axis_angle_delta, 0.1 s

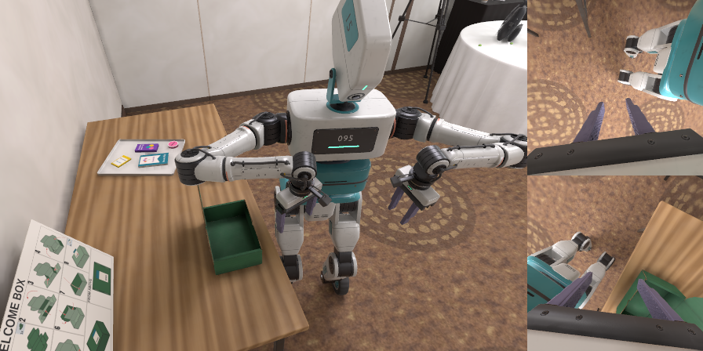R 288 -166 200, -18 -1 -98, 50 -86 -8, 105. L 286 175 201, -18 0 -98, -92 -34 17, 50. Base. Camera 947 -311 953, -76 5 -65, 7 100 0

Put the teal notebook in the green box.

right position: -0.1 0.0 0.0; rotation: -0.07 -0.99 0.11 0.2
left position: -0.1 0.0 0.0; rotation: 0.02 -1.00 0.07 0.2
base: -4.6 0.0 0.0
